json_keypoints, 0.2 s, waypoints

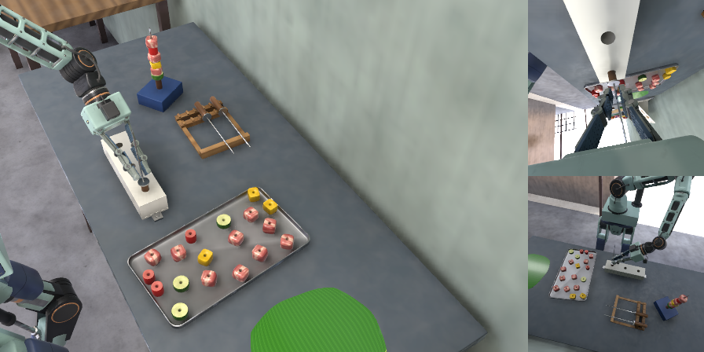R 421 71 109, 12 -76 -64, 99 16 0, 17. Base. Camera 212 -843 1042, 36 58 -73, 86 -52 1
{"arm": {"points": [406.1, 161.6, 186.4, 402.7, 67.7, 109.5, 438.9, 73.6, 109.4]}, "base": [0.0, 0.0, 0.000]}

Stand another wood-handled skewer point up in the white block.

{"arm": {"points": [405.8, 160.7, 186.5, 398.6, 66.2, 109.6, 442.0, 73.4, 109.4]}, "base": [-0.1, -0.1, 0.000]}
